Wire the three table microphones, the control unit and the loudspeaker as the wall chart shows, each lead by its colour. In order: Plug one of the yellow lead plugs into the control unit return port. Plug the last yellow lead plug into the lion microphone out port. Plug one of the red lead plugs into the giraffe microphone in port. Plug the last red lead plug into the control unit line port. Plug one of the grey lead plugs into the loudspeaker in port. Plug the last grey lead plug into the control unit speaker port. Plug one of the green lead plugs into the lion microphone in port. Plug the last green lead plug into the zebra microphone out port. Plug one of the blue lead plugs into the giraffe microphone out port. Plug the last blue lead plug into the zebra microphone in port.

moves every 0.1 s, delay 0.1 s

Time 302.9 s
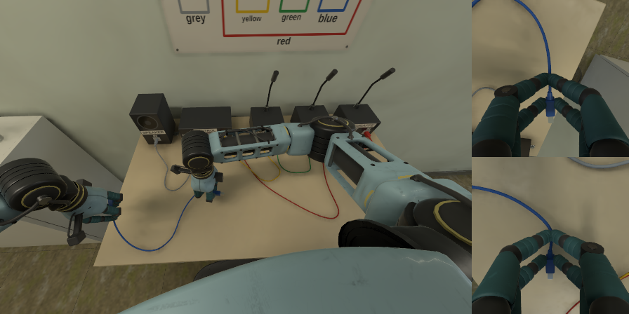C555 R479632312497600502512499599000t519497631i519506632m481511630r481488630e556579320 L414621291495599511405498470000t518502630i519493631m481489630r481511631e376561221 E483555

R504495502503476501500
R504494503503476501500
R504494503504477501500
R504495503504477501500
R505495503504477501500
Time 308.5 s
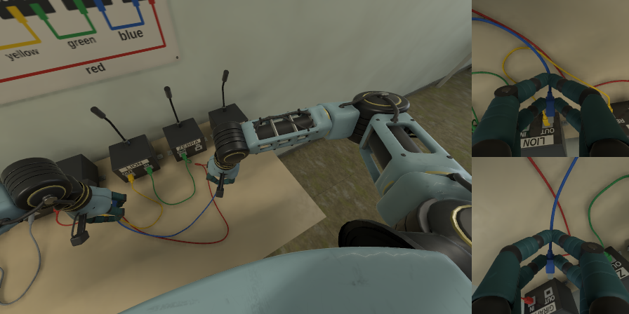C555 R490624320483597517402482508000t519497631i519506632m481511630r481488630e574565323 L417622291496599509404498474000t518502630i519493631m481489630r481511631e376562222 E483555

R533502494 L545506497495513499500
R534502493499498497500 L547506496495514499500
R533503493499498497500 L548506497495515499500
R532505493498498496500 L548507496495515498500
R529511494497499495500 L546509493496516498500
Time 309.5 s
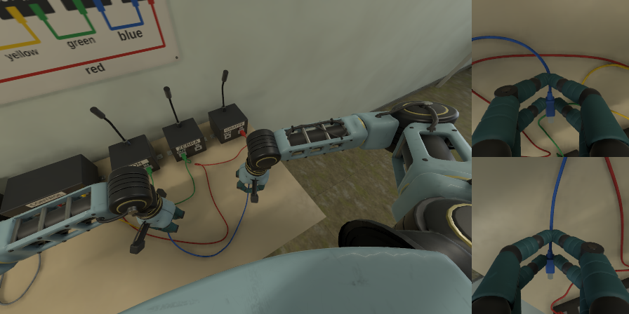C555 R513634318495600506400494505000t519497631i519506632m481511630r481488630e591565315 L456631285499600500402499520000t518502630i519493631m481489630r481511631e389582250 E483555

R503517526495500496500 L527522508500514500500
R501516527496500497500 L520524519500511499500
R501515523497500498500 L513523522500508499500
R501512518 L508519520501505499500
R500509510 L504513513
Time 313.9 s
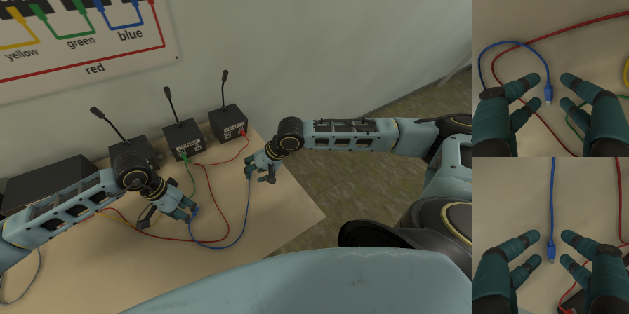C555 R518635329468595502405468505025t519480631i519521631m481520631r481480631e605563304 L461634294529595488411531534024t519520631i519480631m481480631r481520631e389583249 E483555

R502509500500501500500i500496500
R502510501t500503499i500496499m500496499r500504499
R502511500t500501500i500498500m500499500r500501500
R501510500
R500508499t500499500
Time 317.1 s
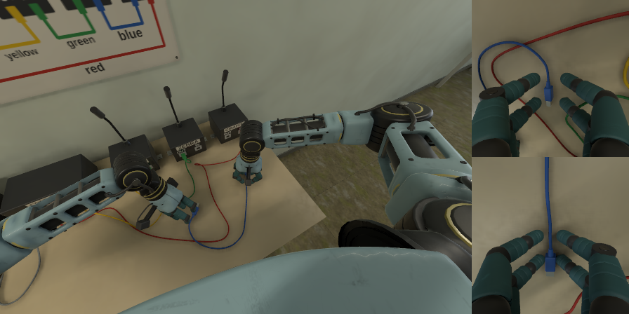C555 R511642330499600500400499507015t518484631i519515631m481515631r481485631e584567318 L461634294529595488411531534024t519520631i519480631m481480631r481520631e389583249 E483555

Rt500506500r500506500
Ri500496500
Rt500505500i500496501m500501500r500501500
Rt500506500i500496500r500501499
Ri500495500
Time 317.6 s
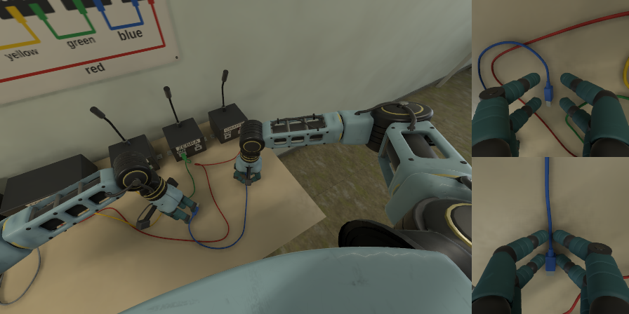C555 R511642330499600500400499507003t518491631i519511631m481515632r481486632e584567318 L461634294529595488411531534024t519520631i519480631m481480631r481520631e389583249 E483555

Rt500506500i500495500
R500499499t500506500i500495500
R500497499i500494499
R500492499i500492499
R500486499i500491498
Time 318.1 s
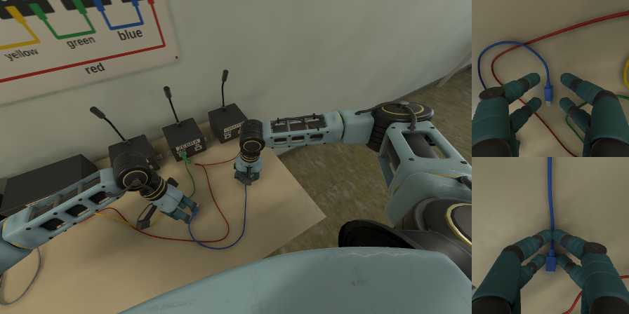C555 R511642330499600500400499507000t518496633i519509633m481516632r481486631e585567318 L461634294529595488411531534024t519520631i519480631m481480631r481520631e389583249 E483555

R500480499t500510495i500487494m500489496r500510496
R501477499t500521487i500471481m500472486r500527486
R500482500t500531478i500459466m500460472r500539472
Rt500532476i500456462m500458468r500541468
R500497499
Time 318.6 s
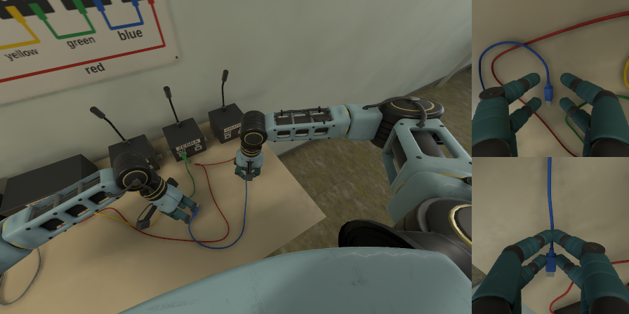C555 R511634330499600500400499507000t518498632i519507632m481513631r481489631e586564318 L461634294529595488411531534024t519520631i519480631m481480631r481520631e389583249 E483555

Rm500459469r500540469
hold
R500499500
R499497504502497501500
R497494509504493502500
R495490516508489503500
R493488522510485504500
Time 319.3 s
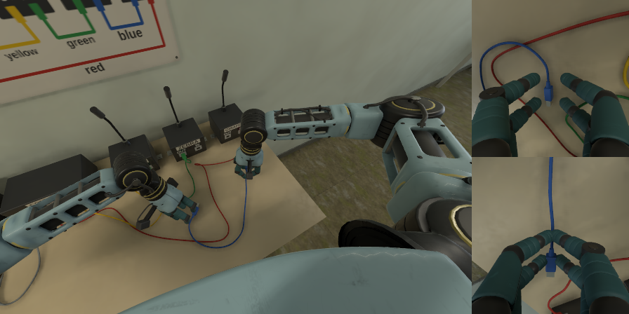C555 R511633331498600502400498504000t518498632i519507632m481513631r481489630e586564318 L461634294529595488411531534024t519520631i519480631m481480631r481520631e389583249 E483555

R492487525511483503500
R492488527510482502500
R492492527505482500500
R492498528500483497500
R491503528494483494500e474498511
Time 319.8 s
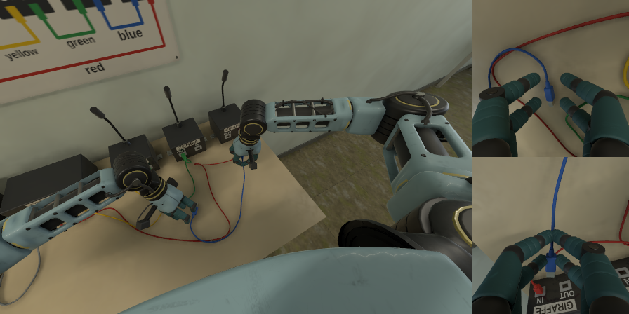C555 R507629342492599513402495479000t518498631i519507632m481513631r481489630e585562319 L461634294529595488411531534024t519520631i519480631m481480631r481520631e389583249 E483555

R491507528491484492500e466498513
R490509529490484492500
R489510529491484493500
R489511527493486495500t500530477
R490512523496489497500
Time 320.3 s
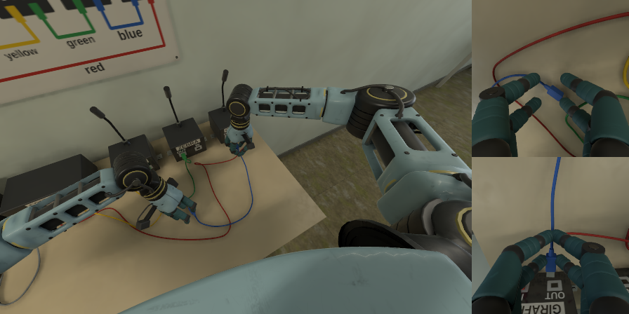C555 R504632354501600500410501457000t518498631i519507632m481513631r481489630e572561323 L461634294529595488411531534024t519520631i519480631m481480631r481520631e389583249 E483555

R493509514
R497504506500497500500
hold
hold
R500500499
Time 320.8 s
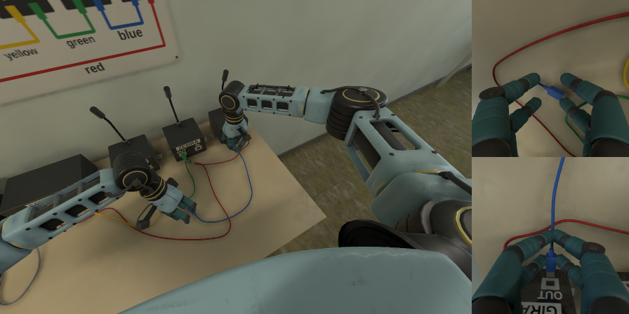C555 R501635360503600496415501448000t518498631i519507632m481513631r481489630e564563324 L461634294529595488411531534024t519520631i519480631m481480631r481520631e389583249 E483555

hold
R500500500
R499499501499500500500
R498498503498500500500
R497498505497501499500
R497499506497501499500
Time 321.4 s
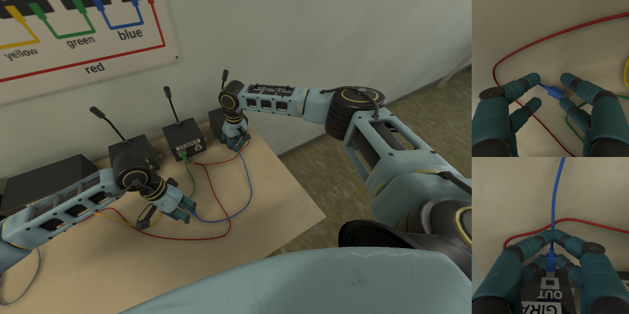C555 R500635361503600495415500448000t518498631i519507632m481513631r481489630e562564324 L461634294529595488411531534024t519520631i519480631m481480631r481520631e389583249 E483555

R497499506
R497499505
R497499505
R497499506
R497499506
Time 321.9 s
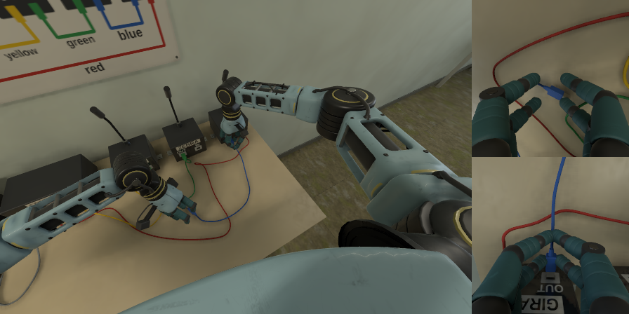C555 R499635364504600492414499448000t518498631i519507632m481513631r481489630e558564325 L461634294529595488411531534024t519520631i519480631m481480631r481520631e389583249 E483555

R497499506
R497500506
R497500507
R496500508
R496500508
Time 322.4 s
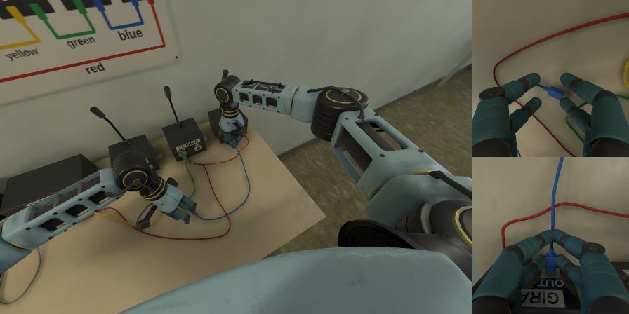C555 R498635366504600492414499448000t518498631i519507632m481513631r481489630e555564325 L461634294529595489411531534024t519520631i519480631m481480631r481520631e389583249 E483555

R496500508
hold
hold
hold
hold
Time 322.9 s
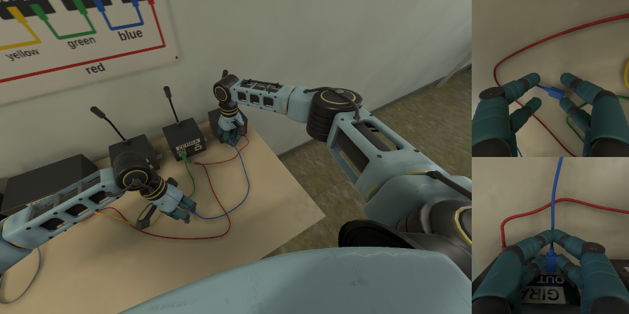C555 R497635368505600492415499448000t518498631i519507632m481513631r481489630e552565326 L461634295529595489411531535024t519520631i519480631m481480631r481520631e389583250 E483555

R500500500 L488499504503498503500t500502500i500498500m500498500r500502500
R502500497500500500500t500529478i500457463 L475498508505496506500
R502501497t500520486i500467475m500467480r500531480 L459497513509493510500
Rt500500496i500490492m500487494r500511494 L449497515512491513500
Rt500486500i500508498m500503500r500495500 L442496516515489515500
Rt500485500i500511499m500505500r500493500 L439496517516488515500
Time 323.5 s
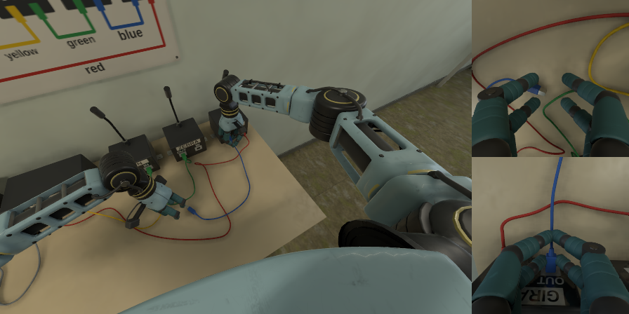C555 R498635366504600492415499448000t518497631i519507632m481513631r481488630e554564324 L450634298520598498407520531028t519522631i519478631m481478631r481522631e385579244 E483555

Ri500511501m500505500r500493501 L438496519516488515500
Rm500504500 L437496519516489514500
Rm500501500r500498500 L438496516516489514500
R501497498t500497500i500503500m500502500r500498500 L438495511514489512500
R502489494501500501500 L440493497510488510500
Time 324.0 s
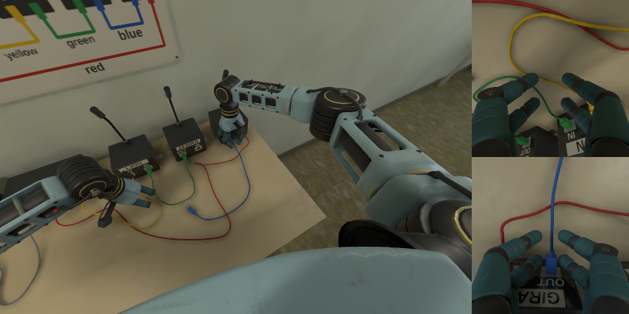C555 R498635366505600491415499448019t518482631i519517631m481519631r481481631e555565324 L423632306498597522401495516028t519522631i519478631m481478631r481522631e379572232 E483555

R502480489501499502500 L442491484506488507500
R498477476504497504500e525488501 L444489471502487505500
R492478463507495506500e529487500 L445488464500487504500
R485485450511493509500 L446487462499487504500
R479492441513492511500 L448488462498487503500
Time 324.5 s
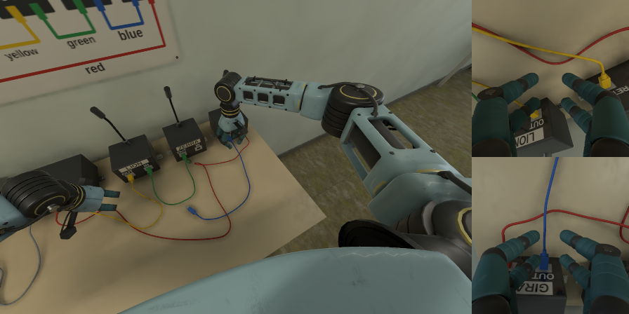C555 R497629360501600496416499446024t518480631i519520631m481520631r481480631e562561325 L398629300484594529401484498028t519522631i519478631m481478631r481522631e376560215 E483555

R476497437514491512500 L454489467498489503500
R475499436515491511500 L463491473499491502500
R475500437513491508500 L478494484
R474501437511491503500 L490497492500497501500
R474504438508491495500
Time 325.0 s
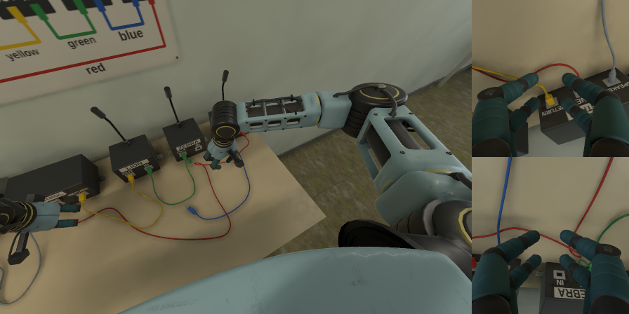C555 R487627336486598517423500436024t518480631i519520631m481520631r481480631e570561324 L379625287477594525403481483028t519522631i519478631m481478631r481522631e378548202 E483555

R473506439505491489500e441501504
R472507439502492483500
R472507440501493481500
R473508441500493480500
R475510445500492482500
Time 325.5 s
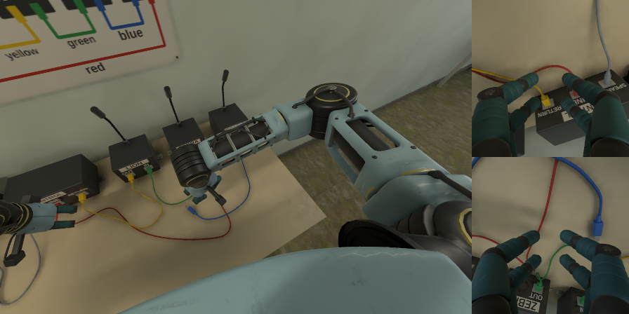C555 R475629310499597523433516427024t518480631i519520631m481520631r481480631e546562324 L379625286476594525404480482028t519522631i519478631m481478631r481522631e378548202 E483555

R481513456501492485500
R487513469502493489500
R494509484
R498505493
R501501498500499500500
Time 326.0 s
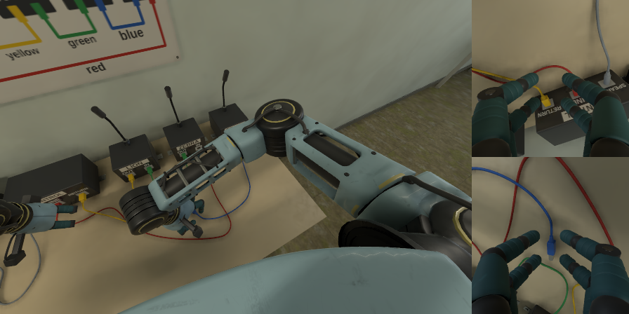C555 R468634293517595526446531422024t518480631i519520631m481520631r481480631e524566316 L379625287476594525404480482028t519522631i519478631m481478631r481522631e379548202 E483555

hold
hold
hold
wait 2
R502500501 L502498500
hold
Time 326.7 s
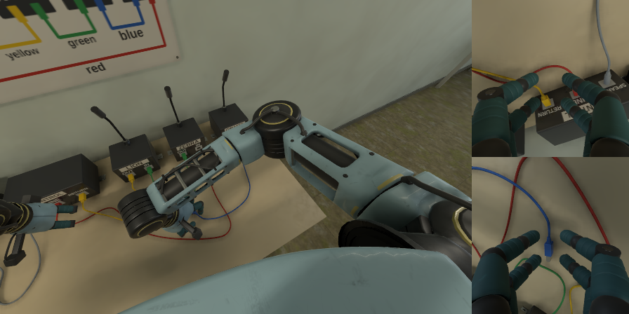C555 R468634293517595526447531421024t518480631i519520631m481520631r481480631e523566316 L379624287476594525404480482028t519522631i519478631m481478631r481522631e379548202 E483555

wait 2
R501499499
hold
R501501499t500504500i500496500m500495500r500505500
R502505499
R503509498t500504500
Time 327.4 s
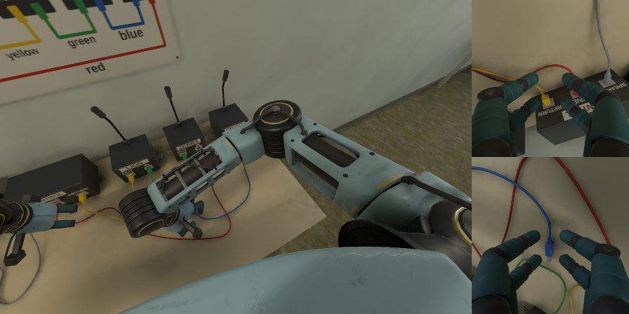C555 R468635293517595526447531421021t518481631i519518631m481518631r481481631e523566316 L379624287476594525404480482028t519522631i519478631m481478631r481522631e379548202 E483555

R503511498i500495499m500495499r500505499
R502511498t500509497i500487495m500487495r500513495
R502510498t500502500i500496499m500496499r500505499
R501508499t500499501i500503501m500503501r500497501
R501506499500501500500
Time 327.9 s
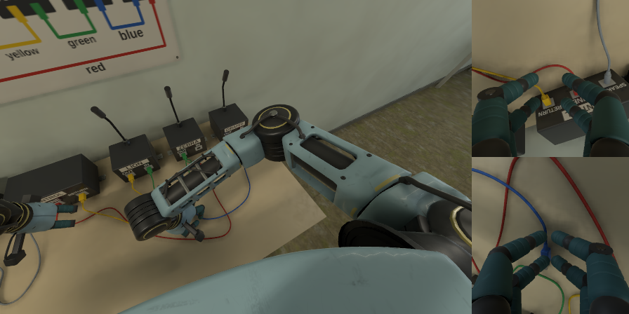C555 R468639292517595526447531421005t518488630i519509628m481509629r481491629e523568315 L379624287476594525404480482028t519522631i519478631m481478631r481522631e379548202 E483555

R502504501i500505502
R504502503
R505501505
R506501507
R506501507
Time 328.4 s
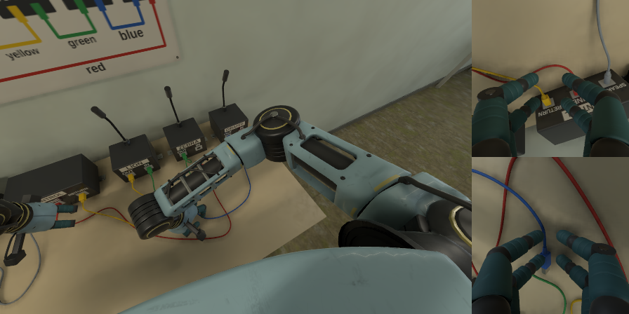C555 R469640293517595526446531422015t518485631i519515631m481515631r481485631e524569315 L379624287476594525404480482028t519522631i519478631m481478631r481522631e379548202 E483555

R506501507499500501500
R506501506497500502500
R506501507495500504500
R505501506492500505500
R505502506490500507500
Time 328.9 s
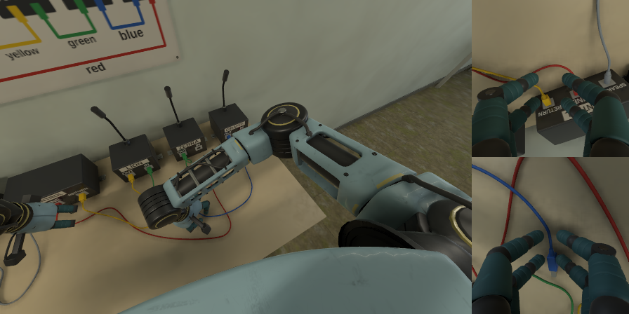C555 R471641296515596522445527421015t518485631i519515631m481515631r481485631e528569318 L379624287476594525404480482028t519522631i519478631m481478631r481522631e379548202 E483555

R505502505489500508500
R504502504488500508500
R504501503489500508500
R503501502490500507500
R502500502492500506500
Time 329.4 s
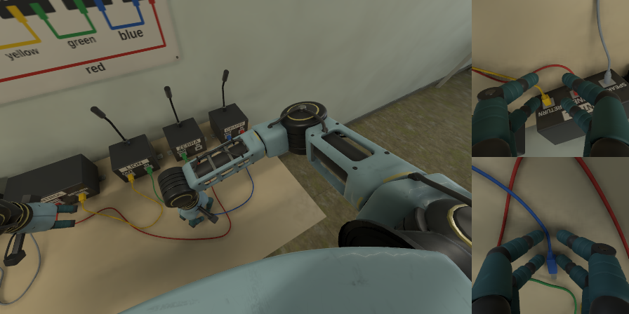C555 R472642298504600506444507418015t518485631i519515631m481515631r481484631e539571321 L379624287476594525404480482028t519522631i519478631m481478631r481522631e379548202 E483555

hold
R501500500
hold
Rt500505500i500495500m500496500r500505500
hold
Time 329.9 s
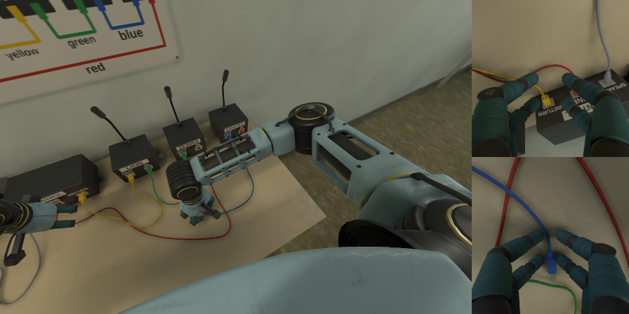C555 R472642298500600501444501417015t518485631i519515631m481515631r481485631e543572322 L379624287476594525404480482028t519522631i519478631m481478631r481522631e379548202 E483555

Rt500506500m500496500
Rt500506500i500495500m500501500r500499500
Rt500506500i500495500r500499500
Rt500506500i500495500
Rt500507500i500494500
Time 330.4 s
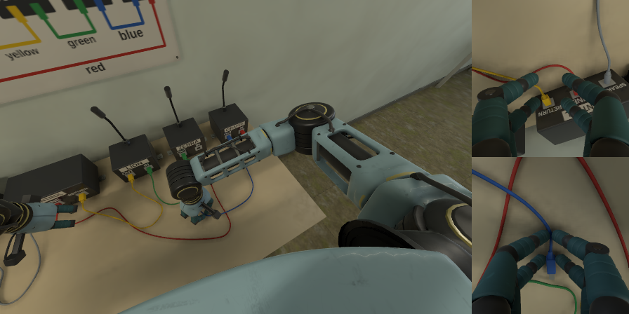C555 R472642298500600501443501418001t518492632i519510632m481515631r481486631e543572322 L379624287476594525404480482028t519522631i519478631m481478631r481522631e379548202 E483555

Rt500508499i500493499m500499500
Rt500509496i500489495m500491497r500509497
Rt500521488i500471483m500473487r500527486
Rt500531478i500458467m500461473r500540472
Rt500533475i500455462m500458468r500542467
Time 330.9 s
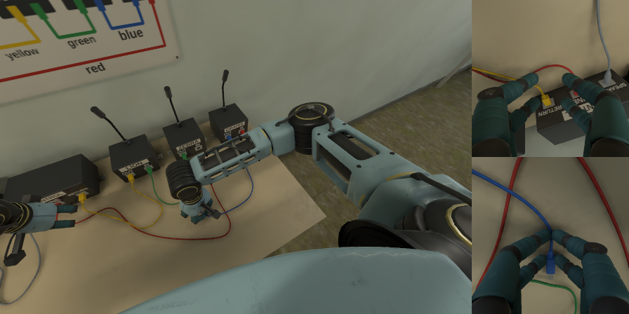C555 R472642298500600501444501417000t519494633i519509632m481512631r481489631e543571322 L379624287476594525404480482028t519522631i519478631m481478631r481522631e378548202 E483555

Rt500533476i500456463r500541468
R501498499
R501494499
R501488499
R502482500
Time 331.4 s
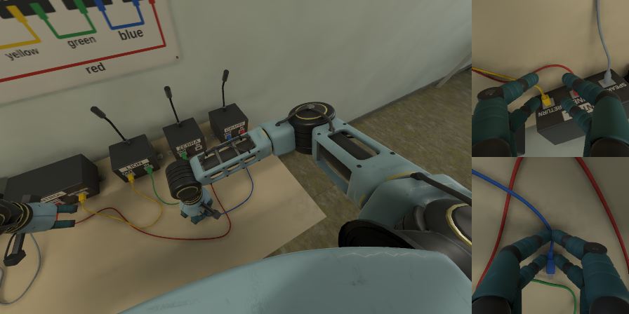C555 R472641298500600501444501417000t519495632i519508632m481511631r481489631e543571322 L379624287476594525404480482028t519522631i519478631m481478631r481522631e379548202 E483555

R502478500
R501479500e499487503
hold
hold
hold
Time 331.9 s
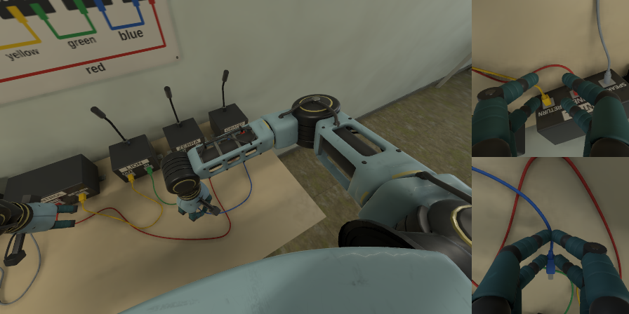C555 R472634298500600501443501418000t519495632i519508632m481511631r481489631e544567323 L379624287476594525404480482028t519522631i519478631m481478631r481522631e378548202 E483555

hold
R502502498500495500500
R503504496500489500500
R504506494500484500500
R504508493500481500500
R504509493499480500500
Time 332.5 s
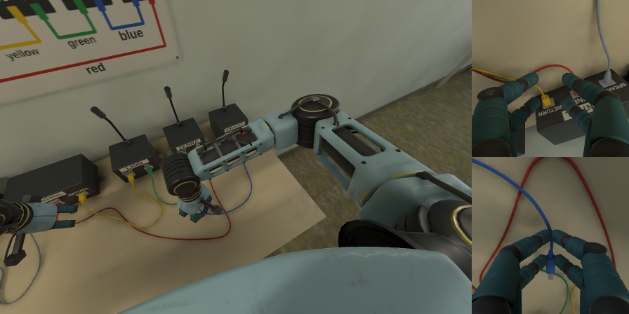C555 R473635297500600501452501412000t519495632i519508632m481511631r481489631e544567323 L379624287476594525404480482028t519522631i519478631m481478631r481522631e378548202 E483555

R504509493499479500500
R502509493499480500500
R499509495500483501500
R494510497500489501500
R491509499
